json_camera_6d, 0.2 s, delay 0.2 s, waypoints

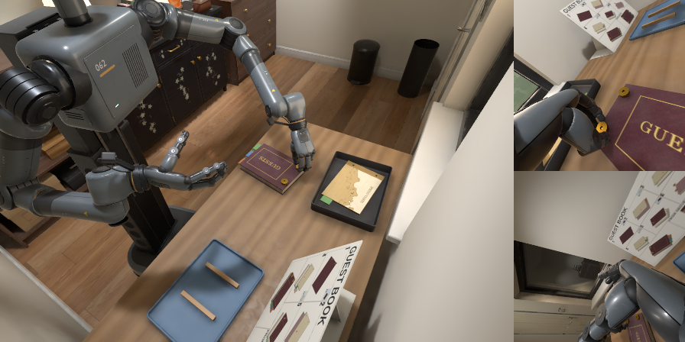R -125 -45 661, 65 -69 32, 75 64 -13, 96, tips 17 -13 122, 29 106 123, 6 107 125, -18 107 121. L 155 -24 1052, 4 68 74, -38 -67 64, 19, tips 20 -31 123, 25 -68 124, 6 -66 125, -13 -42 57. Camera 812, -5 -68 -73
{"right": {"position": [-0.125, -0.045, 0.661], "rotation": [0.111, -0.324, -0.940, 0.755, 0.643, -0.132], "gripper": 0.096, "thumb": [0.017, -0.013, 0.122], "index": [0.029, 0.106, 0.123], "middle": [0.006, 0.107, 0.125], "ring": [-0.018, 0.107, 0.121]}, "left": {"position": [0.155, -0.024, 1.052], "rotation": [-0.926, 0.300, -0.229, -0.376, -0.673, 0.637], "gripper": 0.019, "thumb": [0.020, -0.031, 0.123], "index": [0.025, -0.068, 0.124], "middle": [0.006, -0.066, 0.125], "ring": [-0.013, -0.042, 0.057]}}

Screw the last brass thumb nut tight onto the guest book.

{"right": {"position": [-0.126, -0.045, 0.662], "rotation": [0.113, -0.325, -0.939, 0.759, 0.639, -0.129], "gripper": 0.096, "thumb": [0.017, -0.013, 0.122], "index": [0.029, 0.106, 0.124], "middle": [0.006, 0.107, 0.125], "ring": [-0.018, 0.107, 0.121]}, "left": {"position": [0.154, -0.025, 1.051], "rotation": [-0.927, 0.299, -0.227, -0.374, -0.674, 0.637], "gripper": 0.032, "thumb": [0.018, -0.022, 0.123], "index": [0.026, -0.074, 0.124], "middle": [0.006, -0.072, 0.124], "ring": [-0.013, -0.041, 0.061]}}
